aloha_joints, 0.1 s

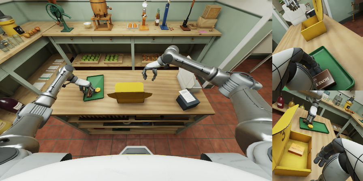R joints 57 47 -53 103 85 -64 -7, 629 -98 982, -15 1 -99, 36 93 -4, 40, tips 14 22 134, 25 79 135, 7 79 135, -11 80 132. L joints 33 44 -16 67 86 -92 -73, 606 417 823, -14 -2 -99, -15 99 0, 37, tips 14 -23 134, 26 -76 135, 7 -76 135, -11 -43 69. Torso joints 784. Base. Head 0 52. Camera 132 1 1475, 61 0 -79, 0 -100 0
[0.568, 0.771, -0.271, 1.168, 1.504, -1.608, -1.269, 0.36, 0.014, -0.023, 0.134, 0.026, -0.076, 0.135, 0.007, -0.076, 0.135, -0.011, -0.043, 0.069, 0.987, 0.826, -0.923, 1.802, 1.487, -1.122, -0.121, 0.39, 0.014, 0.022, 0.134, 0.025, 0.079, 0.135, 0.007, 0.079, 0.135, -0.011, 0.080, 0.132, 0.784, 0.000, 0.000, 0.000, 0.001, 0.909]

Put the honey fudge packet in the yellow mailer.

[0.568, 0.774, -0.269, 1.164, 1.505, -1.611, -1.274, 0.21, 0.015, -0.034, 0.132, 0.025, -0.069, 0.134, 0.007, -0.072, 0.134, -0.011, -0.043, 0.066, 0.987, 0.826, -0.923, 1.803, 1.487, -1.122, -0.121, 0.38, 0.014, 0.023, 0.134, 0.025, 0.078, 0.135, 0.007, 0.079, 0.135, -0.011, 0.080, 0.132, 0.784, 0.000, 0.000, 0.000, 0.000, 0.906]
